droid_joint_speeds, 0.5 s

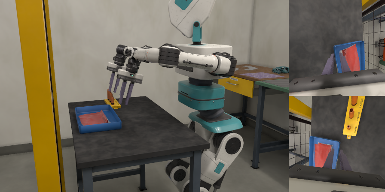R joints 92 69 -83 113 -97 86 -45, 478 -328 945, 28 0 -96, -96 2 -28, 22. L joints 101 9 -94 93 -96 85 -7, 484 -24 942, 29 0 -96, 96 -2 29, 22. Torso joints 319. Base. Camera 812 1323 1313, -31 -92 -24, -95 32 -1

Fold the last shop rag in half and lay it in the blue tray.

[0.01, 0.00, 0.01, -0.02, 0.04, 0.04, -0.03, 0.82, 0.00, 0.02, 0.02, 0.00, 0.04, 0.01, -0.02, 0.83, 0.000, 0.000, 0.000, 0.000]
